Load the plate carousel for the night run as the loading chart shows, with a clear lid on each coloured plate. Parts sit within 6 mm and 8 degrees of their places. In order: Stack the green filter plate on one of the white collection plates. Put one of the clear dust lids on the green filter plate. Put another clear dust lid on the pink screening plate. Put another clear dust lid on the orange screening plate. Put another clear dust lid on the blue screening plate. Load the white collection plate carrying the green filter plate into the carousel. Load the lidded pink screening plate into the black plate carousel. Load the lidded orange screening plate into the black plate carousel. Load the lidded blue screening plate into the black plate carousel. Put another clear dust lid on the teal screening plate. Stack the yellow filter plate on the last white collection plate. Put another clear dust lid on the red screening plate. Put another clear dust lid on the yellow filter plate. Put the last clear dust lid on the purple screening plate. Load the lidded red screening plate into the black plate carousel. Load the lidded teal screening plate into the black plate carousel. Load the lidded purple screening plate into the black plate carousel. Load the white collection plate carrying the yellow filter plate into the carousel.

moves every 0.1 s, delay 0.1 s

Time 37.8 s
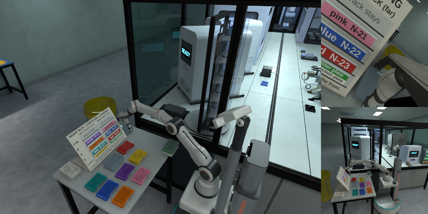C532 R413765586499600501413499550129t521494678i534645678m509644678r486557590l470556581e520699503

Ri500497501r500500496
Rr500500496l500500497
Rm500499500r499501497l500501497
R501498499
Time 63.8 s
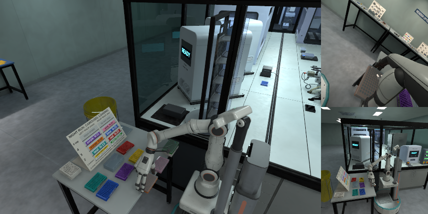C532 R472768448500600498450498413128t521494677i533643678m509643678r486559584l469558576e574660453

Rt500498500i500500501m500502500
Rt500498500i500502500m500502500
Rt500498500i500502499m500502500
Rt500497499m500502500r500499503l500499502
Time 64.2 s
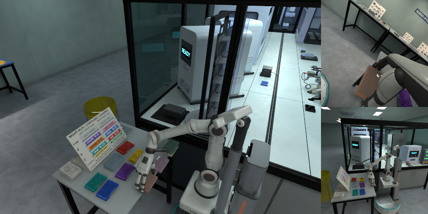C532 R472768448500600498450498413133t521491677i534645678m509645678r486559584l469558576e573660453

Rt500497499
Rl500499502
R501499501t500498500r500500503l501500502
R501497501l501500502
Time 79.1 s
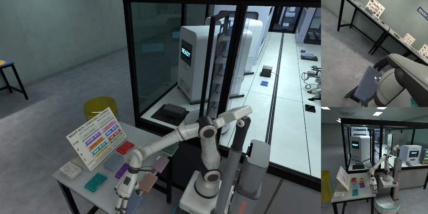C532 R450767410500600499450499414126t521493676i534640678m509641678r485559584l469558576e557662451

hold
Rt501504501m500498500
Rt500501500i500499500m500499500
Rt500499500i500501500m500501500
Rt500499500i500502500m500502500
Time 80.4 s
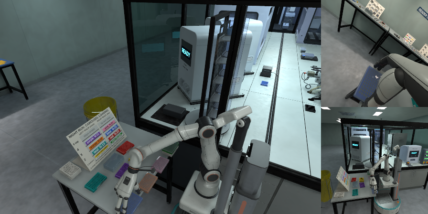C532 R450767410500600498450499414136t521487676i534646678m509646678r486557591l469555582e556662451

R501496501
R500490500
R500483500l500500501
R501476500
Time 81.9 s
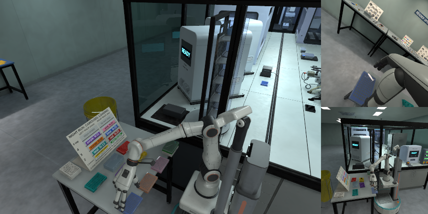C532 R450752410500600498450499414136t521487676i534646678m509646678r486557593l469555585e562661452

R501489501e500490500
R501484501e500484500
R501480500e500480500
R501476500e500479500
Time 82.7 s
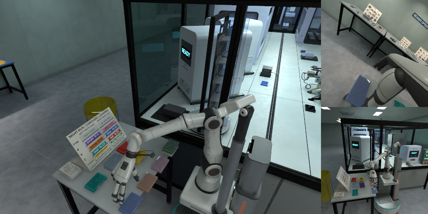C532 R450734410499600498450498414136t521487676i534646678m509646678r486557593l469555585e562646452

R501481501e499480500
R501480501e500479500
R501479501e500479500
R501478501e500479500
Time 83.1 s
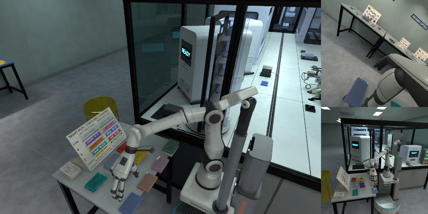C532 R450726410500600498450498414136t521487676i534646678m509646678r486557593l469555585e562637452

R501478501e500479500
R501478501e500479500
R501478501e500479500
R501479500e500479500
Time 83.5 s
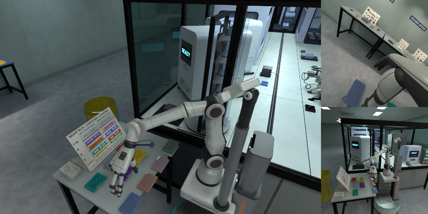C532 R450716410500600498450498414136t521487676i534646678m509646678r486557593l469555585e562628452

R501479500e500479500
R502479501e500480500
R501479501e500480500
R501480501e500480500
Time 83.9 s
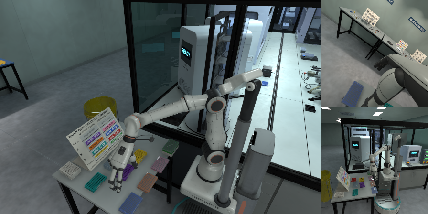C532 R450707410500600498450498414136t521487676i534646678m509646678r486557593l469555585e562619452

R501479501e500480500
R501479501e500480500
R501482501e499480500
R501487501e498481500
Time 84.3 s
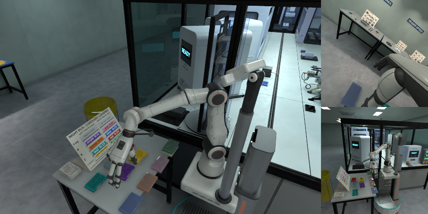C532 R450699410500600498450498414136t521487676i534646678m509646678r486557593l469555585e562610452

R501492501e499488500
hold
hold
hold
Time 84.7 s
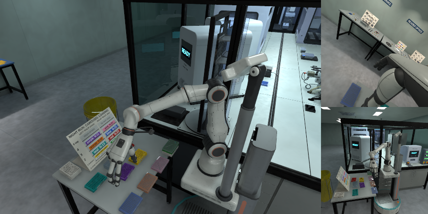C532 R450697410500600498450499414136t521487676i534646678m509646678r486557593l469555585e561607452

hold
hold
B498500498
B489499489
B475497476
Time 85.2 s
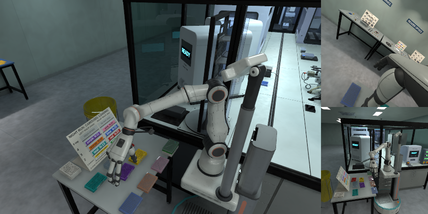C532 R450698412500600499448499414136t521487676i534646678m509646678r486557593l469555585e563607451

B460496463
B449495453
B444495447
B442495444
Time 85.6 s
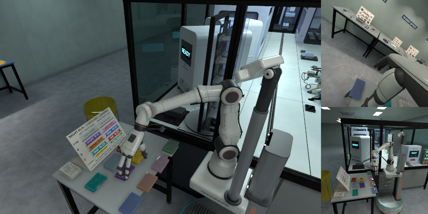C532 R467697421500600498437499422136t521487676i534646678m509646678r486557593l469555585e583607445

B445495446
B451495452
B460496461
B474497475
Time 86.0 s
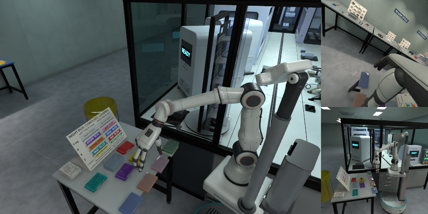C532 R484697429499600498427498432136t521487676i534646678m509646678r486557593l469555585e603607437

B489499489
B493496491
B485489482
B472481469
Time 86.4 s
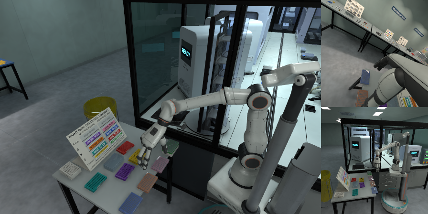C532 R491698435500600499423499436136t521487676i534646678m509646678r486557593l469555585e609607435

B461476458
B454471450
B451470446
R501500500 B450470445
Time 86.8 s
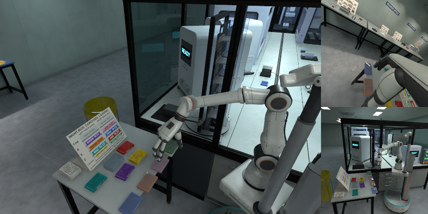C532 R515697447499600499415499447136t521487676i534646678m509646678r486557593l469555585e633607431

B454472449
B462475457
B472482468
B483489480
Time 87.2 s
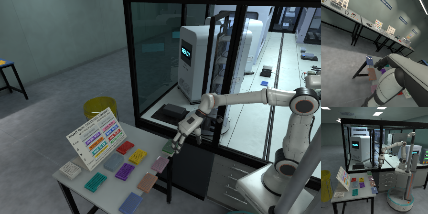C532 R539697455498600499409498459136t521487676i534646678m509646678r486557593l469555585e653607424

hold
hold
hold
hold
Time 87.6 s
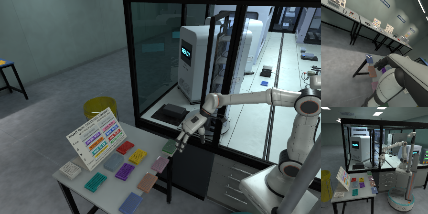C532 R540697456499600499408498460136t521487676i534646678m509646678r486557593l469555585e655607424

hold
R501503503504498499500t500506501i500495500m500496500
R501508506509495498500t500512501i500490500m500490500
R500514509514491496500t500513500i500488500m500488500
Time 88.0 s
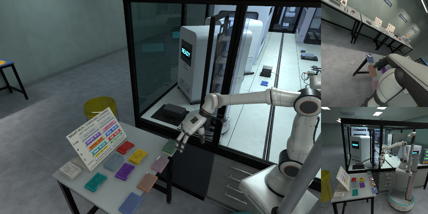C532 R540700459501600508411504455120t522496677i534637678m509639678r486557593l469555585e654607424

R500518512518489495500t500510500i500489500m500488500
R499521514521487494500t500510500i500488500m500488500
R500522515522487493500t500512500i500489500m500488500
R500522516522487494500t500511500i500489500m500488500
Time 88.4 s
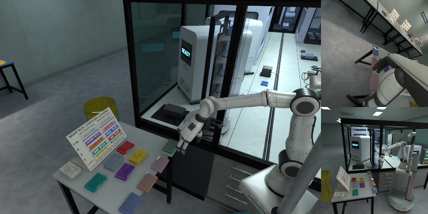C532 R540709467506592539422529445091t522510677i534622678m509623678r486557593l469555585e649608425

R501523516522486494500t500508500i500495500m500495500
R501524516522485494500t500502500i500496500m500496500
R501524516522485494500t500497500i500500499m500499500
R501523517521485494500t500501500i500497500m500497500r500500499l501500499
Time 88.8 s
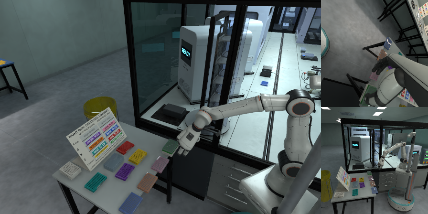C532 R539718475503576565436551442083t522514677i534617678m509618678r486557593l469555585e644609425

R502524518521485494500t500501500i500499500m500499500r500500501l501500500
R502524519521485494500m500499500r501500500
R503524519520484493500t500504500i500498500m500498500r500501497l500501497
R503524520519484493500t500501500i500501500m500500499r499500500l500500501
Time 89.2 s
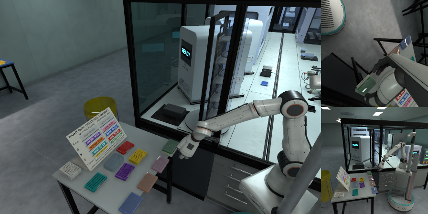C532 R538728485492553585455574450080t522515677i534616678m509617678r486557593l470555584e637611425

R503524519518484493500m500501500r500500501l500500501
R503522518517485494500
R504520518516486495500
R504519518515486495500
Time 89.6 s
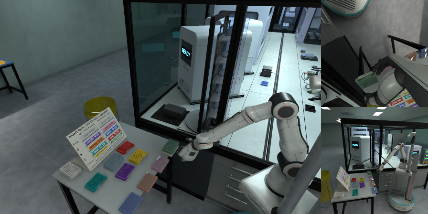C532 R538737494476531592473589463080t522516677i534617678m509618678r486557594l470555585e629614427

R504519518514486494500
R504520518514486494500
R504519520514486494500
R505519523514485494500
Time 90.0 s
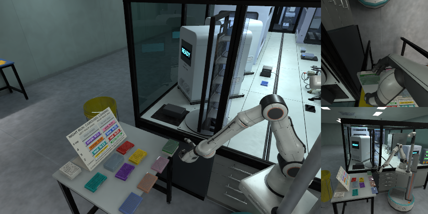C532 R537744502459514590488597479080t522516677i534617678m509618678r486557594l470555585e621619431

R505518523514485494500
R504519520512486494500
R500518517509488495500
R497517514507492497500
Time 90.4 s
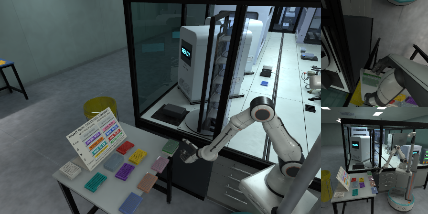C532 R536752510442503581499600496080t522516677i534617678m509618678r486557594l470555585e614625438

R496514511504495499500
R497510507502498499500
R500505504
hold
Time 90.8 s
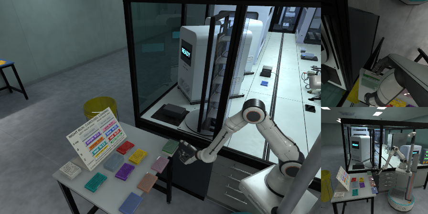C532 R534757513438500579501600500080t522516677i534617678m509618678r486557594l470555585e609630442

hold
hold
R501499500
hold
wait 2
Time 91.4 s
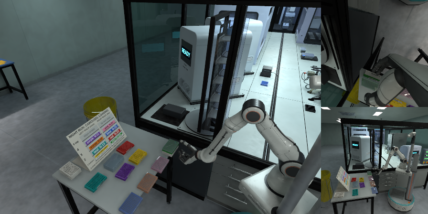C532 R534757514439500579501600500080t522516677i534617678m509618678r486557594l470555585e610630442

R500507501t500504500i500495500m500495500
R499516503
R497522505t500504500i500495500m500495500
R494522506500499500500t500504500i500497500m500496500
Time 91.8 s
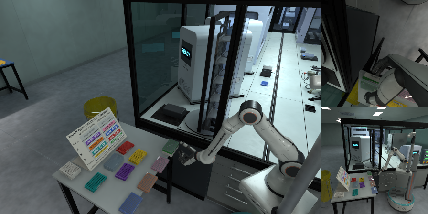C532 R533763515439500579501600500072t522519677i534612678m509613678r486557594l470555585e605635444

R490515507t500502500i500499500m500498500
R486505509t500509499i500495500m500495499r500500497l501500498
R486500509t500501500i500499500m500499500r499500500l501500500
R487499507
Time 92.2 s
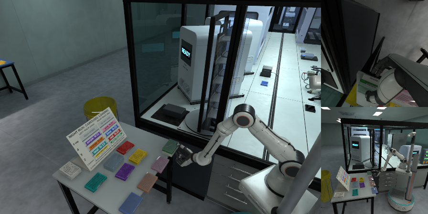C532 R527767519438500579500600501061t522526677i534608678m509608678r486557592l470555583e602641447

R491499505m500502500r500500502l500500501
R494499503m500501500
R498499502
hold
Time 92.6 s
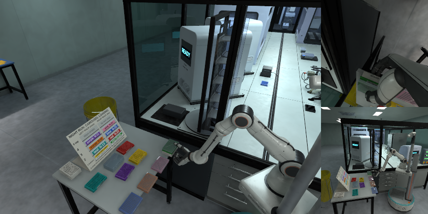C532 R523768521438500579501600500066t522523677i534610678m509610678r486557594l470555584e601642447

hold
Rt500503500i500497500m500497500
Rt500509500i500492500m500492500
Rt500513500i500488500m500488500
Rt500512500i500488500m500488500
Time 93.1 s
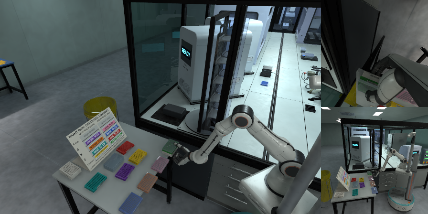C532 R523768521438500579501600500055t522528677i534604678m509605678r486557594l470555584e601642447

Rt500502500i500497500m500498500
Rt500505498i499499499m500499499r500500498l500500499
Rt501516496i499495498m500496497r500500496l501501497
Rt502525493i499489497m499490496r500500496l501501496
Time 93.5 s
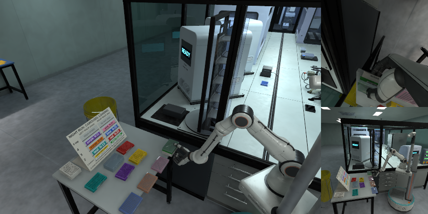C532 R523768521438500578501600500047t522533677i534601678m509601678r486557593l470555584e601642447

Rt502524494i499487497m499488496r500500496l501501496
Rt502525493i498485497m499486496r500500496l501501496
Rr500500496l501501497
Rm500486496r500501496l500501497
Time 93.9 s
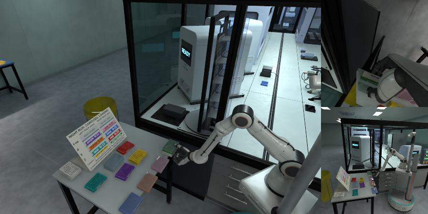C532 R523768521438500579501600500044t522535676i533600678m509600677r486557587l470557579e601642447

Rr499501496l500501497
Rr499501496l500501497
R501498499500500501500i499486497r499501496l500501497
Rl500501497
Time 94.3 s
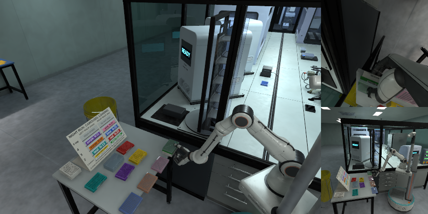C532 R523768521438501578501600500044t522535676i533600678m509600678r486558583l469558575e601642447

Rr500502498l500501498
hold
Rr500502499
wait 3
Rl499500500
hold
hold
Rl501500500
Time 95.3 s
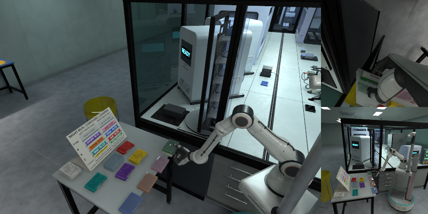C532 R523768520438500578500600500044t522535676i534600678m509600678r486561580l468560572e601642447

hold
Rl502500500
hold
Rl501500500
Rl499500500
Rt503525494
hold
Rl501500500
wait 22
Ri498486497
hold
hold
hold
Rr500501499
hold
hold
hold
hold
hold
hold
hold
hold
hold
hold
hold
hold
R502490499
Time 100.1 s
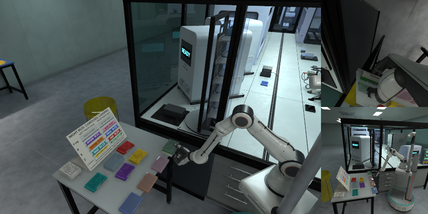C532 R523767520438500578500600500044t522534676i534600678m509600678r486562579l468560572e601642447

R504480498
R507469496
R511461495500499500500
R513452494
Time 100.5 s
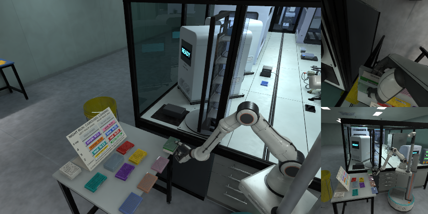C532 R527753519437501578501600500044t522534676i534600678m509600678r486562579l468560572e608632444

R517446494500499501500
R520443494501498501500
R522443495501498500500
R524445495501498500500
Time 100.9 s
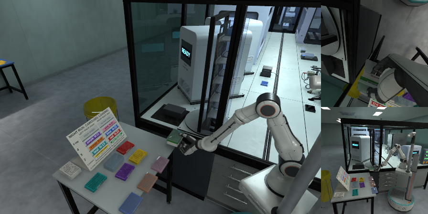C532 R534732516434501576501600499044t522534676i534600678m509600678r486562579l468560572e628616436

R527445495501497500500
R530447496500496501500m499487496
R530449496500496501500t503525494
R527458497501495501500
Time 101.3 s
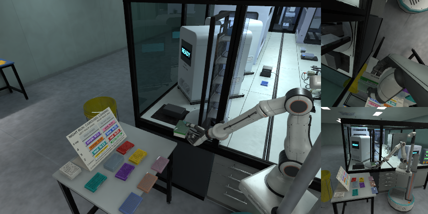C532 R546709514430502571501600499044t522534676i533600678m509600678r486562579l468560572e654607425

R522468499501495501500
R520474500500496500500
R521474499500494500500
R527474499500490500500
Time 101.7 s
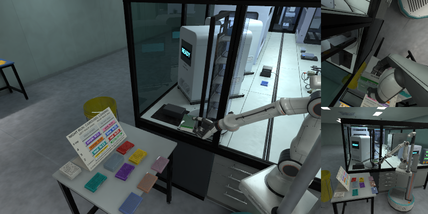C532 R555697513423502564501600499044t522534676i533600678m509600678r486562579l468560572e669606415

R531472499500487501500
R535474499501485502500
R538483498501484501500
R540490497501483500500
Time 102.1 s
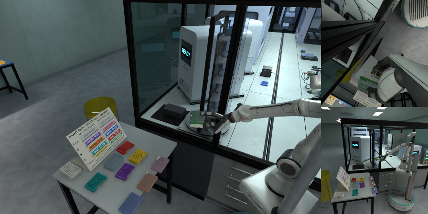C532 R570688511411502545501600499044t522534676i533600678m509599678r486562579l468560572e677608401

R542495495501483500500
R545499494501485501500
R548502493500486501500
R552503492500487501500
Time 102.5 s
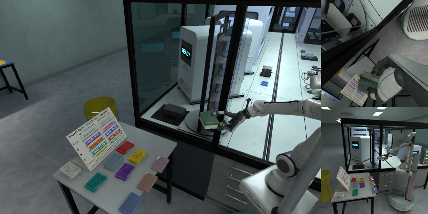C532 R590687507403502523502600500044t522534676i533600678m509599678r486562579l468560572e670609396

R554504492500489502500
R556506494500492502500
R557507498500495502500l501500500
R557510504
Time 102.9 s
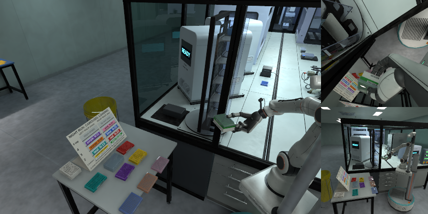C532 R615690504401500511500600500044t522534676i533600678m509599678r486562579l468560572e663607402

R555512511500502501500
R552513519500507500500
R548515526500510500500t502525494
R544516533500512499500
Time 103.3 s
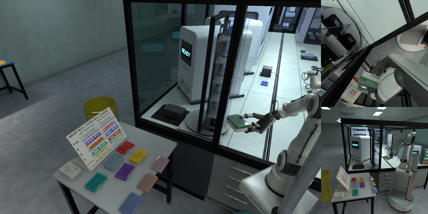C532 R638695512402500519500600500044t522534676i533600678m509599678r486562579l469560572e665606416

R539516537500513499500
R534514541500514499500
R531514545500515500500
R528513548500515500500
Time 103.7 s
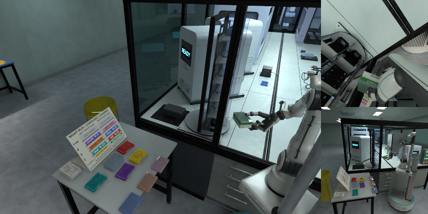C532 R653702531407500537500600501044t522534676i533599678m509600678r486562579l469560572e672607430

R525512550499515500500l500500501
R524511551499516499500
R523510550500516500500
R524510550500516500500
